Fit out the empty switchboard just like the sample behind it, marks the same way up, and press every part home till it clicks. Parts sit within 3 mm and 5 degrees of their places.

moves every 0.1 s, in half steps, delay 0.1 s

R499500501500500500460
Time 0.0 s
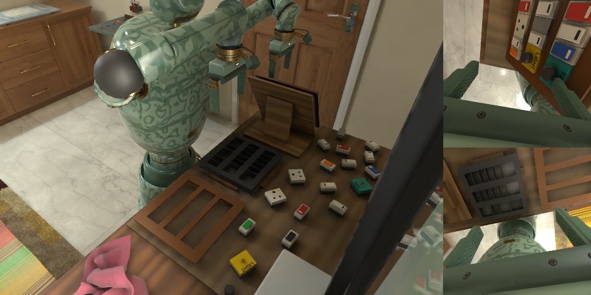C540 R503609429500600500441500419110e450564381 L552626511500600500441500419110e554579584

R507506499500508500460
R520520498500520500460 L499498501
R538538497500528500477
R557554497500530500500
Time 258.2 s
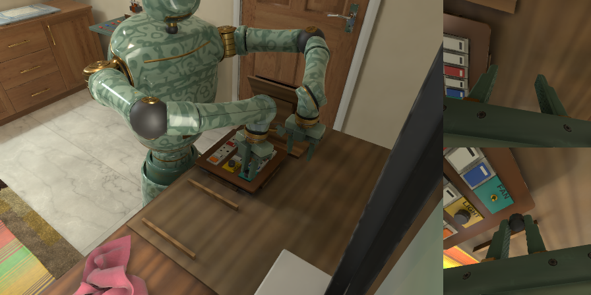C540 R518663414488599491558500419022e458594389 L559661432500600500581500441057e574593503

R504516545501534499500
R502518523
R500514508500504500500
R500506503500500500500
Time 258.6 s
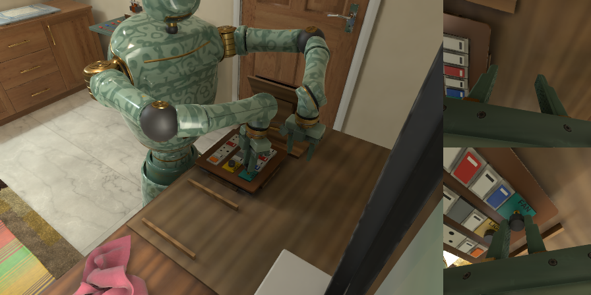C540 R519666422487599494541500409022e463599392 L559661432500600500581500441057e574593503

hold
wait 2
R499500499
hold
R501504499
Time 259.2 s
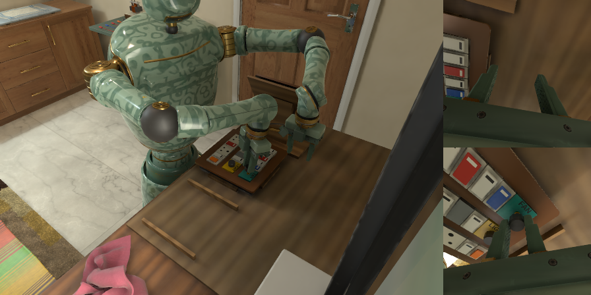C540 R519667422487599494541500409022e463599392 L559661432500600500581500441057e574593503

R500508500
R500510500
R499510501
R499510501
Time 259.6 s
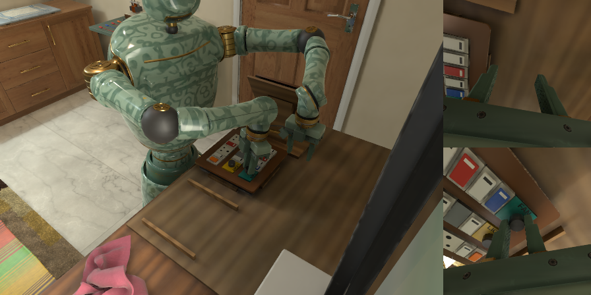C540 R519668422487599494541500409022e463600392 L559661432500600500581500441057e574593503

R500512500
R499512499
R500512500
R499516499
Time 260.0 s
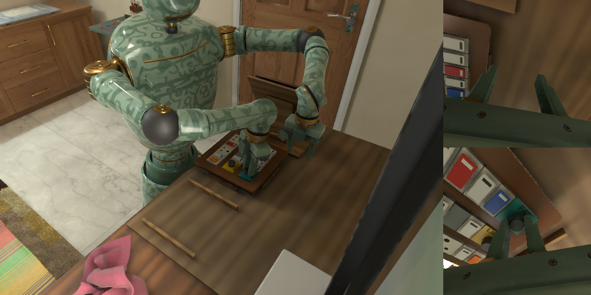C540 R519670422487599494541500409022e463602392 L559661432500600500581500441057e574592503

R499520499
R500522500
R500520500
R501500499
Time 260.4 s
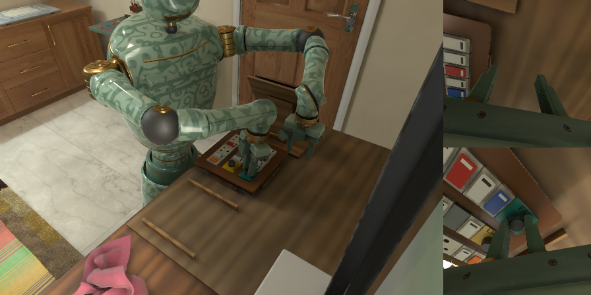C540 R519670422487599494541500409022e463602392 L559661432500600500581500441057e574593503

hold
hold
hold
hold
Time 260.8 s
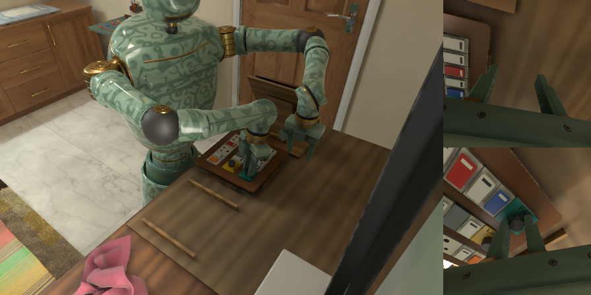C540 R519670422487599494541500409022e463602392 L559661432500600500581500441057e574593503

hold
R500500500
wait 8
R500500500500500500535
hold
hold
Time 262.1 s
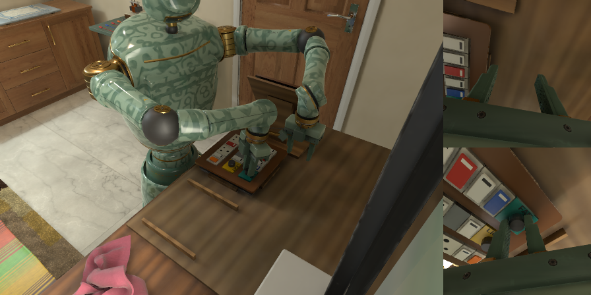C540 R519670422487599494541500409027e463602392 L559661432500600500581500441057e574593503

R499498501
R499488501
R499472501
R486464485
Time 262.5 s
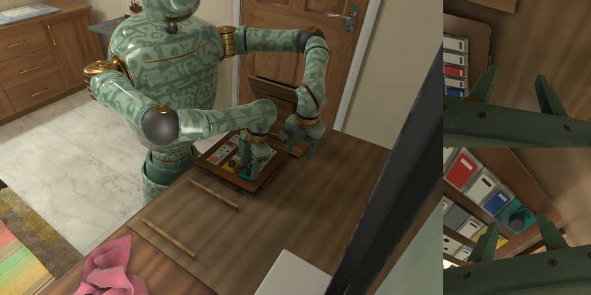C540 R519670422487599494541500409057e463601392 L559661432500600500581500441057e574593503

R463466460502500496500
R439474434505500493500
R421484415505500493500
R417492410503500494500
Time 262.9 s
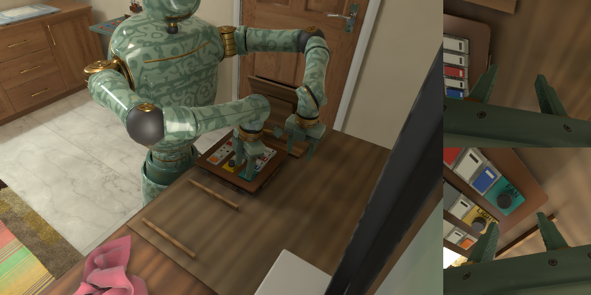C540 R512663414490599495541500409057e454597385 L560661432500600500581500441057e574593503

R423496416503500494500
R435496429503500494500
R450498446503500494500
R465498462503500494500
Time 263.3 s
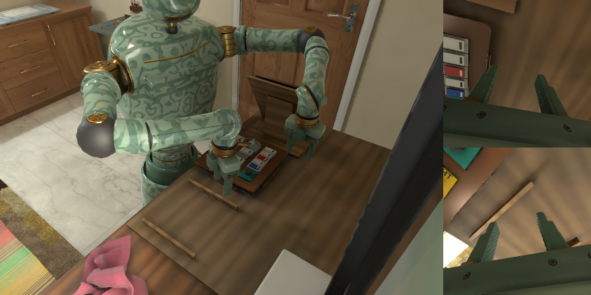C540 R497662397495600498541500409057e431597375 L559661432500600500581500441057e574593503

R477500475503500494500
R486500485502500496500
hold
hold
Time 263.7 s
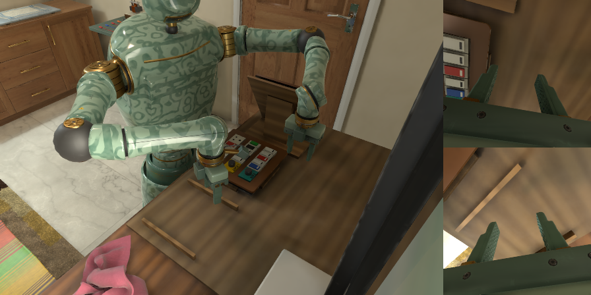C540 R491662391499600500541500409057e422598373 L559661432500600500581500441057e574593503

hold
R499498501
hold
hold
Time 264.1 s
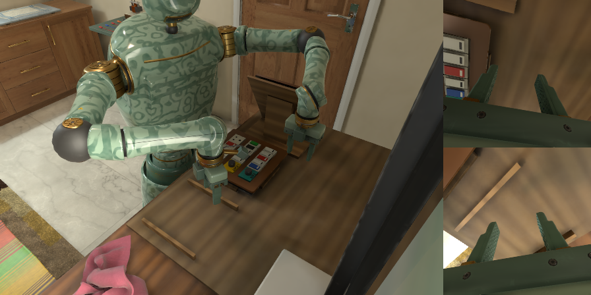C540 R491662390499600500541500409057e422598373 L559661432500600500581500441057e574593503

hold
hold
hold
hold
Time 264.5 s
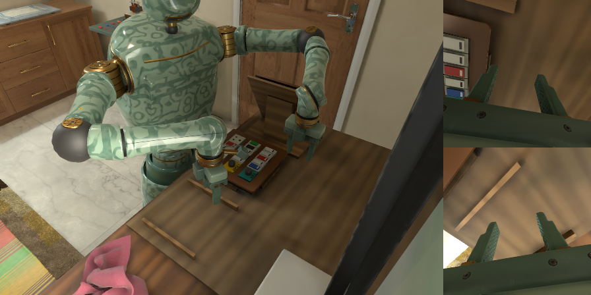C540 R491662390499600500541500409057e421598373 L559661432500600500581500441057e574593503

hold
hold
hold
hold
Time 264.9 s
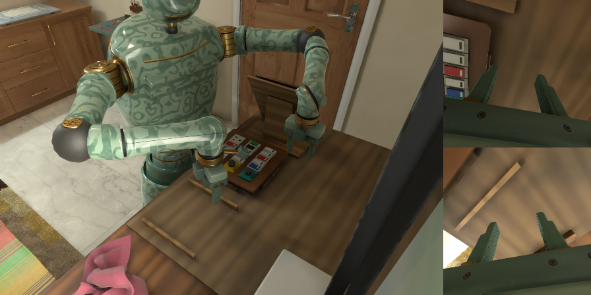C540 R491662390499600500541500409057e421598373 L559661432500600500581500441057e574593503

done
